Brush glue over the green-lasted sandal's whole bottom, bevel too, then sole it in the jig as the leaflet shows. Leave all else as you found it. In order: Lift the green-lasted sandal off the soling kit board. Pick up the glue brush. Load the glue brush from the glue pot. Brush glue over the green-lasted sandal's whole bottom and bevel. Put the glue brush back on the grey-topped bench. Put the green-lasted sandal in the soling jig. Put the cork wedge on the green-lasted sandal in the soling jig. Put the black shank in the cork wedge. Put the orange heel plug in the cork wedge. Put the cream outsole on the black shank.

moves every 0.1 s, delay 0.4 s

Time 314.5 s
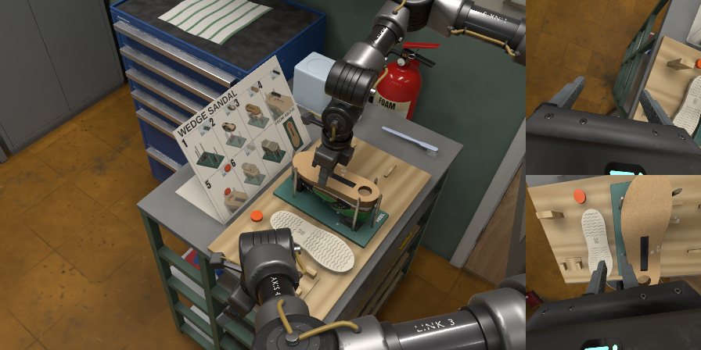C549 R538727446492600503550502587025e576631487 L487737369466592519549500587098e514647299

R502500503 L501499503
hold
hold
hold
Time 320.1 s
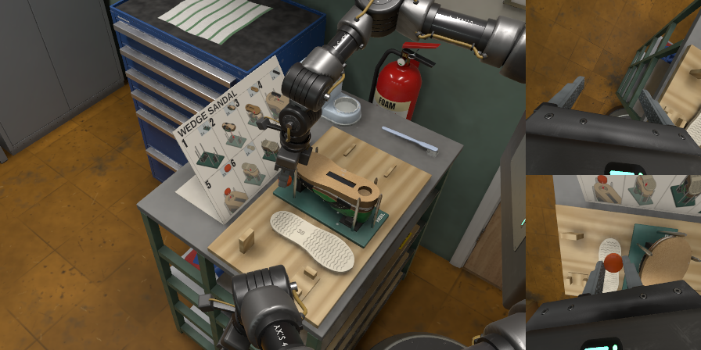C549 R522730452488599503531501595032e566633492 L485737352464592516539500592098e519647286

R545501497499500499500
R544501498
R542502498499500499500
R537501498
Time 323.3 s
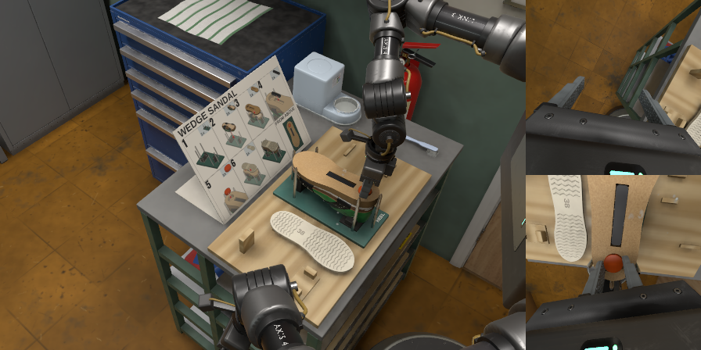C549 R567739449491600500533503594032e573640502 L485737352464592515539500592098e519647286

R500500500500500500510
hold
hold
hold
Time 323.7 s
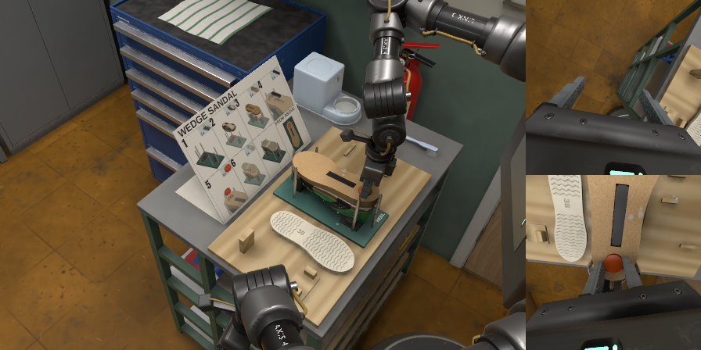C549 R567739449491600500533503594032e573640502 L485737352464592515539500592098e519647286

hold
hold
R500496500
R500488500
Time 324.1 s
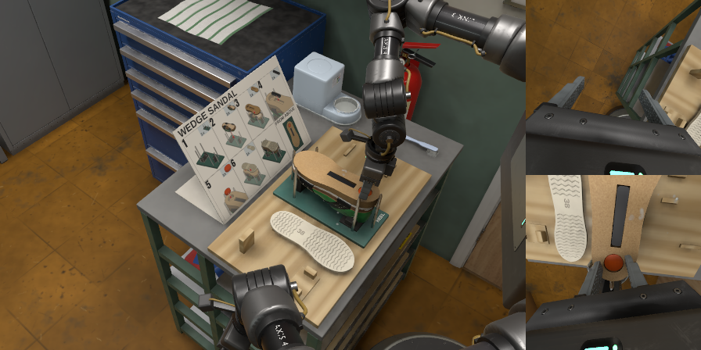C549 R567739449491600500533503594042e573640502 L485737352464592515539500592098e519647286

R499479500
R497473498500501500500
R488474494500504498540
R475482489499507496540
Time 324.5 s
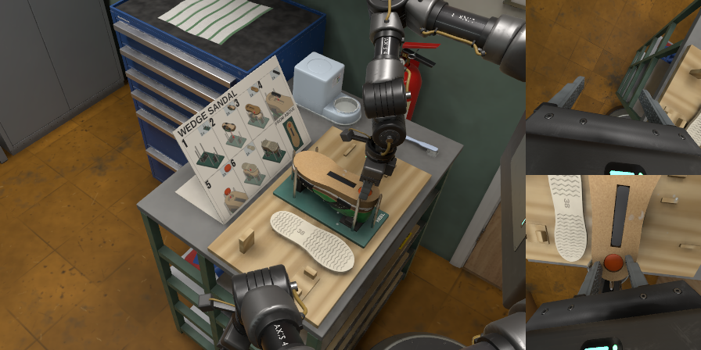C549 R567737449491600500533503594042e573638502 L485737352464592515539500592098e519647286

R463491485498509494540
R456497482498511493540e484496478
R455504481498512493538e481502473
R457511481497511494500e481511471
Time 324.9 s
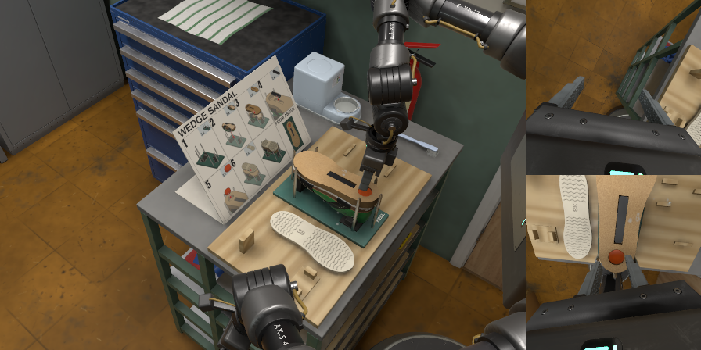C549 R563727447493600500537502593042e572629500 L485737352464592515539500592098e519647286

R465523484497509495500
R474537489498507497500
R482545493499505498500
R488544495499503499500
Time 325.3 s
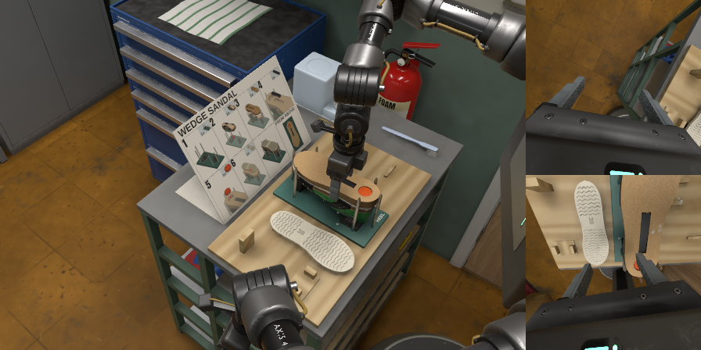C549 R545727440503600498551501586092e565631489 L485737352464592515539500592098e519647286

R493535497499502500500
R497524498
R499512500
R499505500
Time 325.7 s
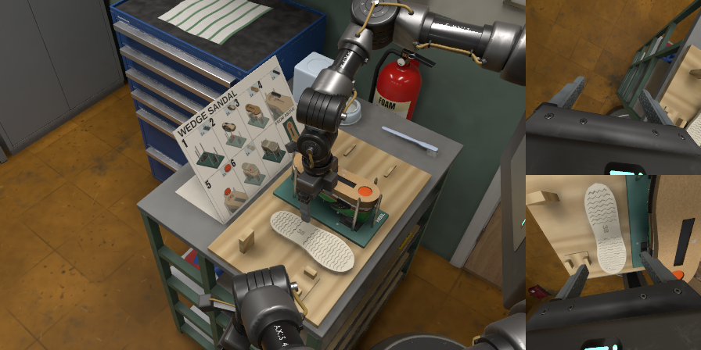C549 R534742435508599494559500581094e560644481 L485737352464592515539500592098e519647286

R500501500500500500500
hold
hold
hold
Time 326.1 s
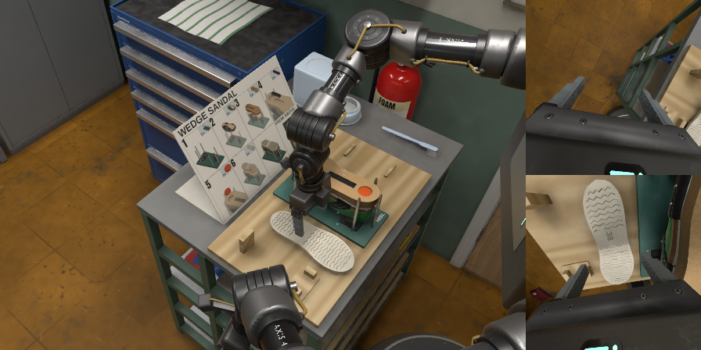C549 R533751434508599493560500580094e560649479 L485737352464592515539500592098e519647286

hold
hold
R500508501500501500500
R500517502501501500500
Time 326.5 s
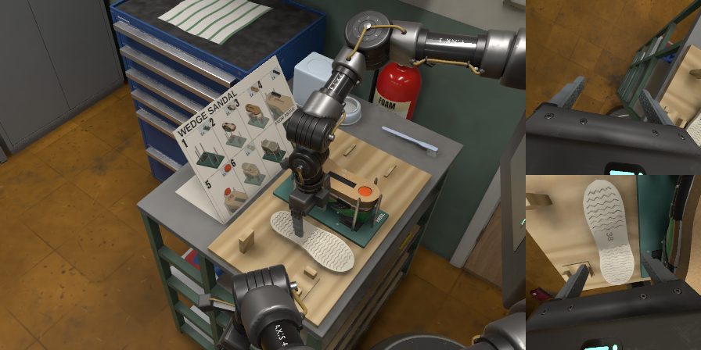C549 R533751434508599493560500580094e559649479 L485737352464592515539500592098e519647286

R500525502501501500500
R499526502
R500526501500501500500e500516493
R500523500
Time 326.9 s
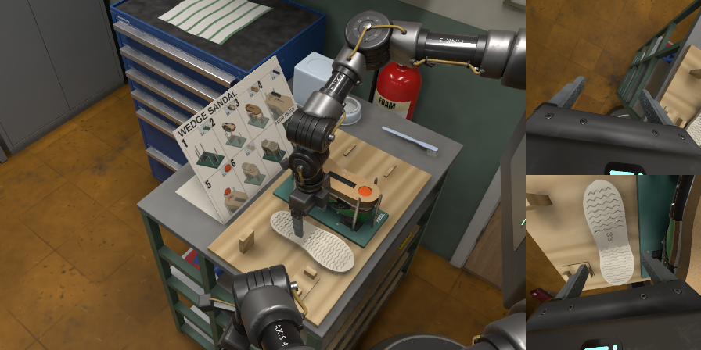C549 R533753434508599493561500579094e559652478 L485737352464592516539500592098e519647286

R500519500
R500514500500500500460
R500507500500500501460
R500502500500500501460
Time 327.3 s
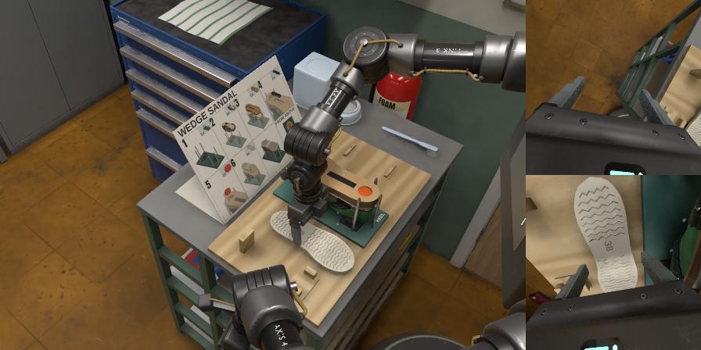C549 R532764435509599494562499579094e559659475 L485737352464592515539500592098e519647286

R500500500500500500460
R500499500500500500490
R500492500500500500490
R500482500500500500490
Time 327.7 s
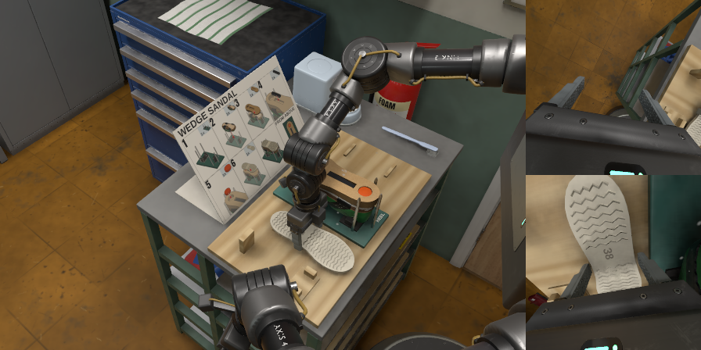C549 R532769435508599494562500579077e560662474 L485737352464592515539500592098e519647286

R500472501
R501465502500499500500
R501455501500498500500
R502447501500496499500e501460510
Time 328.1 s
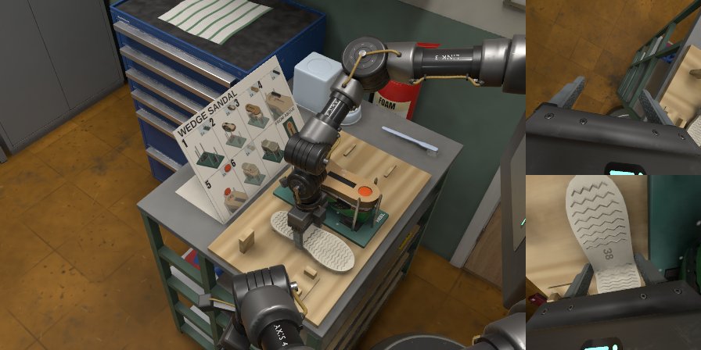C549 R532767435508600494562500579075e560659475 L485737352464592515539500592098e519647286

R503444502500494499500e502457509
R503447504500490500500e504458508
R505458507500480500500e504465505
R507472510500470500500e504472504
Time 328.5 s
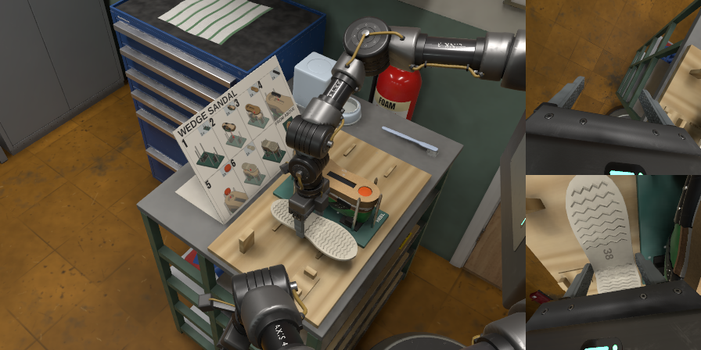C549 R533751435507600494560500580075e560646480 L485737352464592515539500592098e519647286

R508486511500465500500e502480500
R509497511500464500500
R508500511500464500500
R508501512500464501500
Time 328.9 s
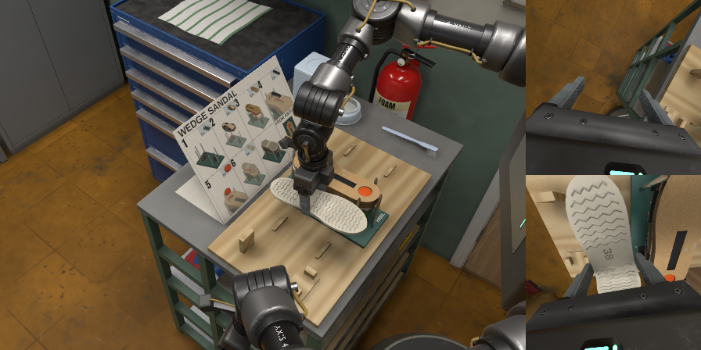C549 R534731438509600496541500591075e561631483 L485737352464592516539500592098e519647286

R507501512500463501500
R508501511500463501500
R508500511500464500500
R507500511499463500500e504489503
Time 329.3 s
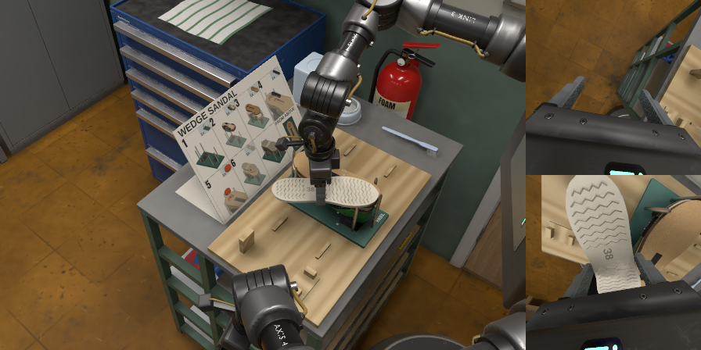C549 R538729442509600501489500599075e562627484 L485737352464592515539500592098e519647286

R507500510499463500500
R507500510499463500500e505498508
R507500510500463501500e507502514
R508501510499463501500
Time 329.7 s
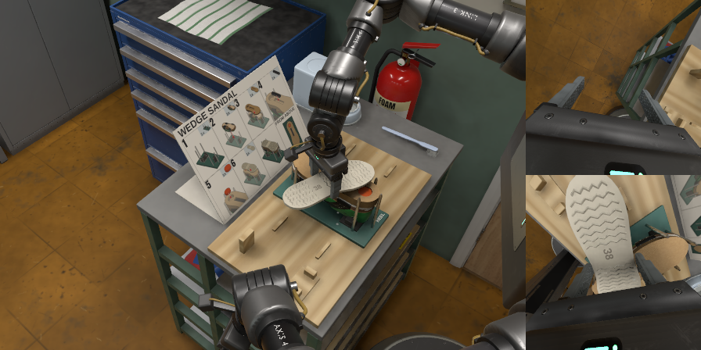C549 R541729447506600505439500579075e564623485 L485737352464592515539500592098e519647286

R507500510499464500500
R507499510500464500500e508503513
R507500509500463500500e509508516
R507501509499463500500e511513519
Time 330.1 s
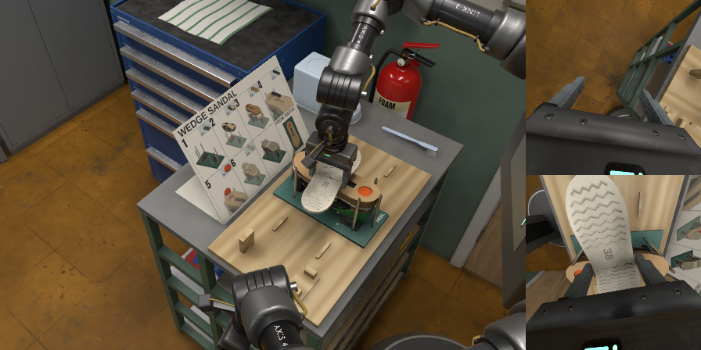C549 R544730452502600506406500535075e566623490 L485737352464592516539500592098e519647286

R506500510499463500500e512509519
R507500509500464500500e510502514
R507500508500466500500e508497509
R506500507500469500500e508497509
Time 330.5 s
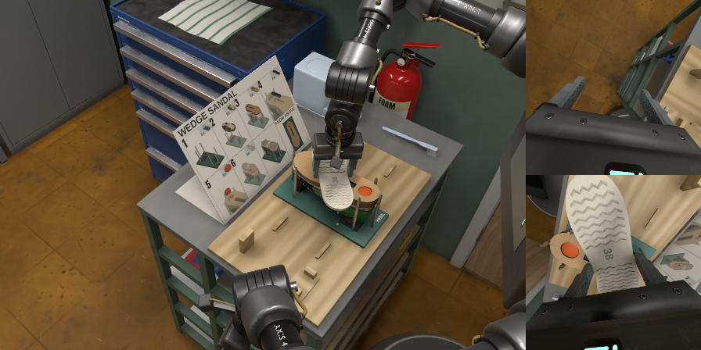C549 R546730456498600506402499481075e570625497 L485737352464592516539500592098e519647286

R504499505499477500500e507497507
R503499503499486500500
R502500502500493500500
R501500501
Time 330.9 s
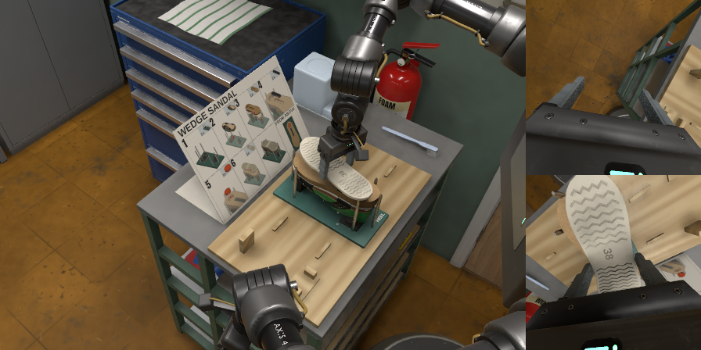C549 R549730460496600503424499435075e574625502 L485737352464592515539500592098e519647286

hold
R500499500500500500500
hold
hold
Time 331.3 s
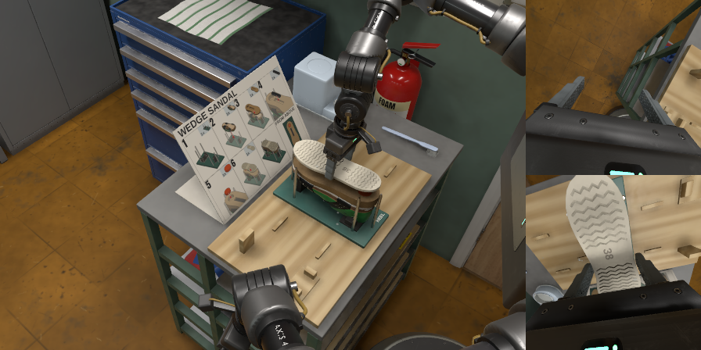C549 R550730461495600502438499422075e576625503 L485737352464592515539500592098e519647286

hold
R502505500500499500500
R503511500501499499500
R502514500
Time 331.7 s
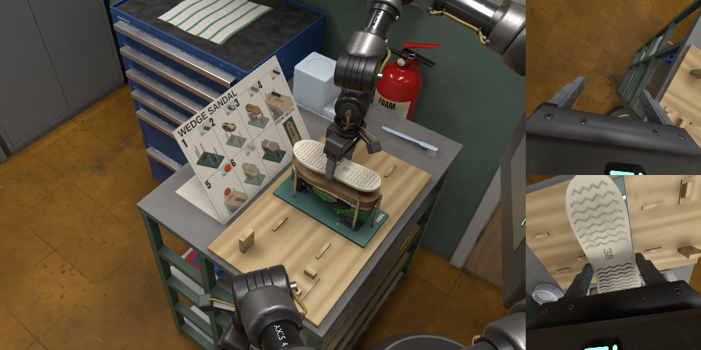C549 R550730461496600502438499422075e576625503 L485737352464592515539500592098e519647286

R501514500500500500500
R500512500
R501511500
R500508500
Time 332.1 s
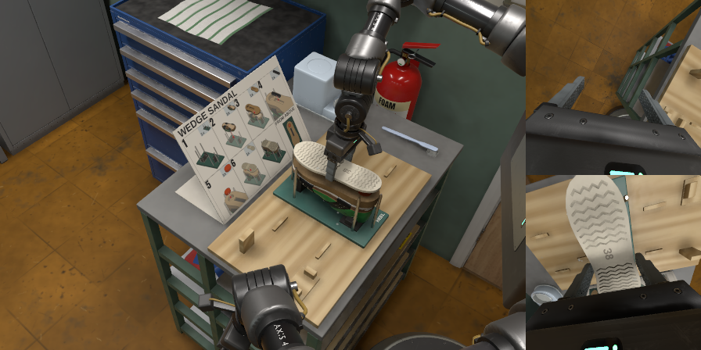C549 R551733461497600502438500421075e575627503 L485737352464592515539500592098e519647286

R500507500
hold
hold
hold
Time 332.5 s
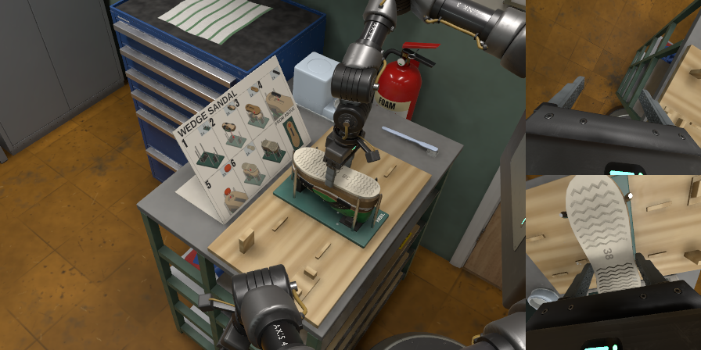C549 R551739461496600502438499421075e574632503 L485737352464592515539500592098e519647286

hold
hold
hold
hold
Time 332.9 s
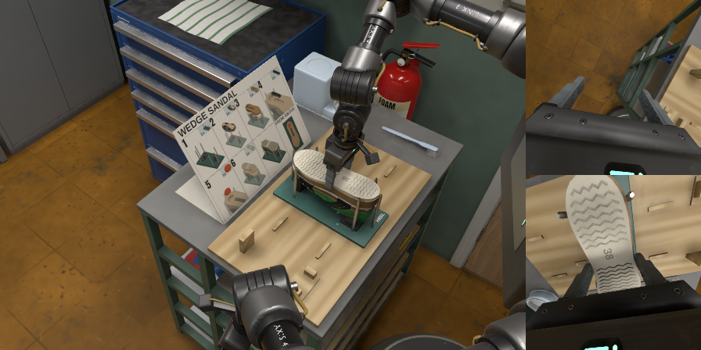C549 R551739461496600502438500421075e574632503 L485737352464592516539500592098e519647286

R500502500500500500515
hold
hold
R500501500
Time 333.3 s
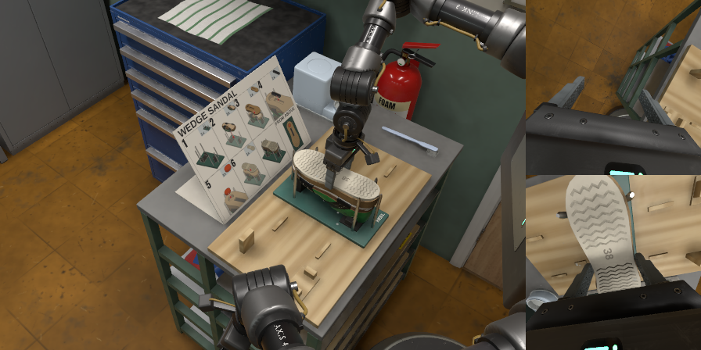C549 R551739461496600502438499421075e574632503 L485737352464592516539500592098e519647286

R500496500
R501488500
R501479500
R502473500500501500500
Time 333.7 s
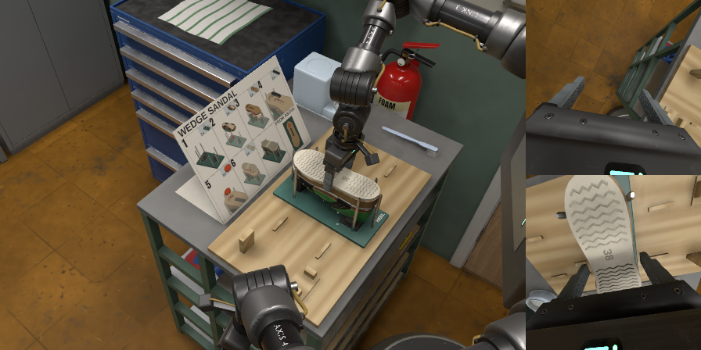C549 R551740461497600502439500421090e574632503 L485737352464592515539500592098e519647286

R505470500500503500500
R510469501500505500500
R517466502500508500500e514472506
R524463503500511500500e518468507
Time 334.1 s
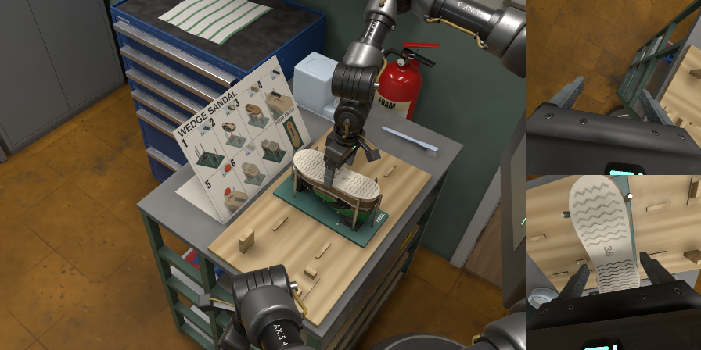C549 R551734461496600502438499421090e576627504 L485737352464592515539500592098e519647286

R527464504500512499500
R525469503500511499500
R520476502500509499500
R513484501500506499500
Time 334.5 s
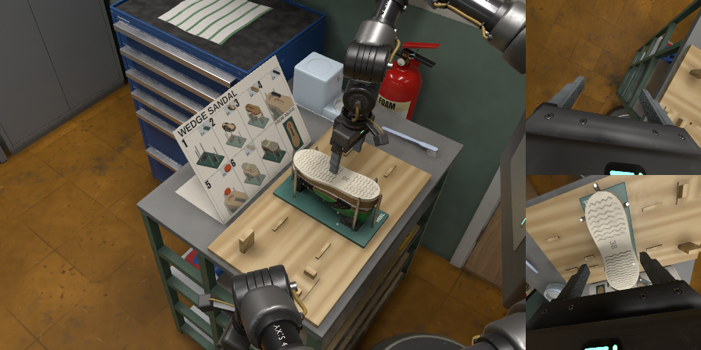C549 R556720462496600502431499427090e582615506 L485737352464592515539500592098e519647286

R506491501500504500500
hold
hold
hold
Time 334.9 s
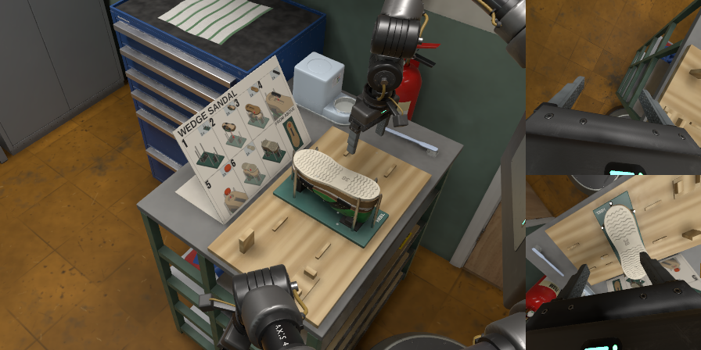C549 R565709463497600503422499437090e587608509 L485737352464592516539500592098e519647286

hold
hold
hold
hold
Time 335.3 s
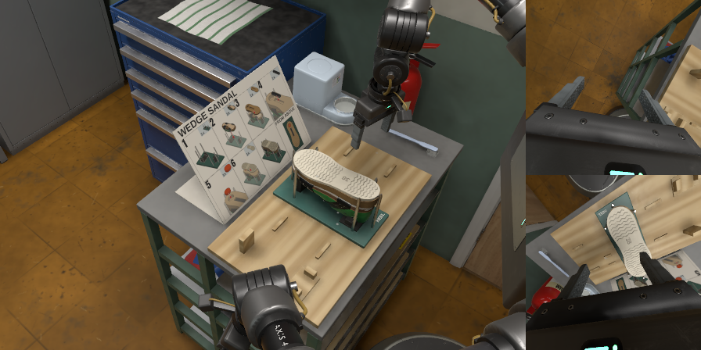C549 R567706463497600503420499440090e589606509 L485737352464592515539500592098e519647286

hold
hold
hold
hold
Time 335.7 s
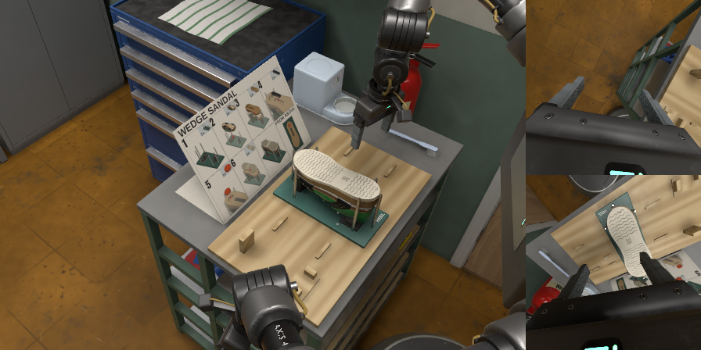C549 R567706463497600503420499440090e589606509 L485737352464592515539500592098e519647286

hold
hold
hold
hold
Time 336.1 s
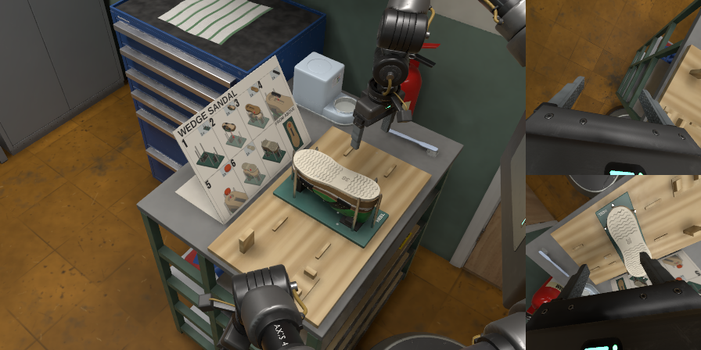C549 R567706463497600503420499440090e589606509 L485737352464592515539500592098e519647286

hold
hold
hold
hold
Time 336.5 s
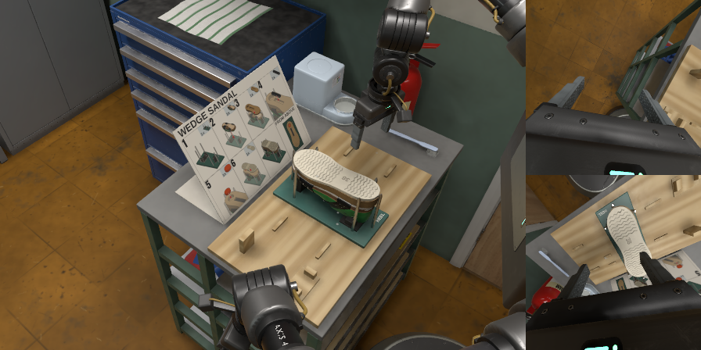C549 R567706463497600503420499440090e589606509 L485737352464592515539500592098e519647286

hold
hold
hold
hold
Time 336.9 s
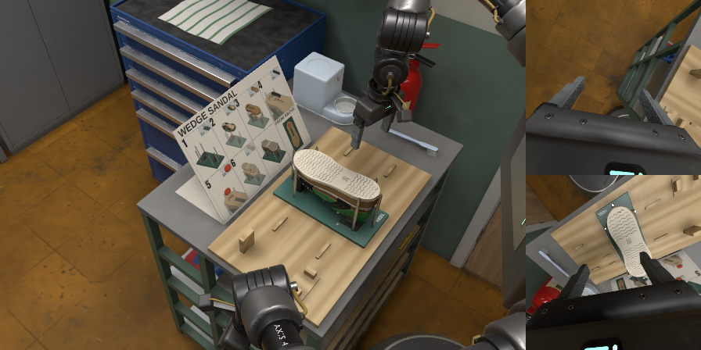C549 R567706463497600503420499440090e589606509 L485737352464592515539500592098e519647286

done
